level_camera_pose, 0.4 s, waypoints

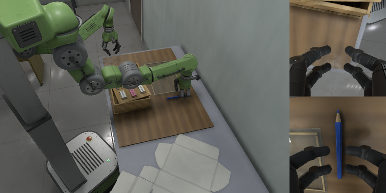R 208 921 853, -3 99 12, 21 12 -97, 23, tips 18 -19 131, 18 19 130, -18 19 131, -18 -19 131. L -209 828 1128, 0 100 0, -93 0 -38, 24, tips 19 20 147, 18 -20 147, -18 -20 147, -18 20 147. Base. Camera 964, 0 74 67, 100 0 0
R552730463497599512521512403023t500500500i500500500m500500500r500500500 L448707532500600500407500462024t500500500i500500500m500500500r500500500 B500500500

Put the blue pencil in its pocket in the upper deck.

R552739464497599512522512403023 Li500499500
